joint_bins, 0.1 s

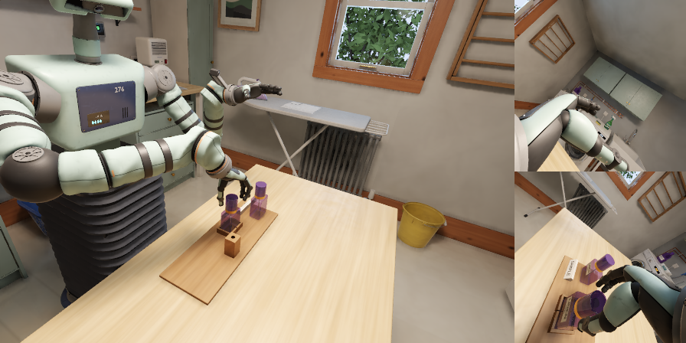R joints 78 38 -63 89 92 -66 22, 531 10 114, 2 -1 -100, 47 88 0, 56, tips 13 4 104, 20 72 106, 4 73 106. L joints 34 22 -5 137 14 -75 130, 515 178 375, 77 -63 7, -61 -77 -19, 81, tips 13 10 103, 18 -89 104, 3 -89 105. Torso joints 217. Camera 820 -515 518, -35 81 -46, 89 44 10

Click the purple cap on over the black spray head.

130 131 129 134 124 128 137 255 128 126 128 128 130 128 128 131 128 128 128 128 128 128 128 128 255 128 128 128 128 128 128 128 128 128 128
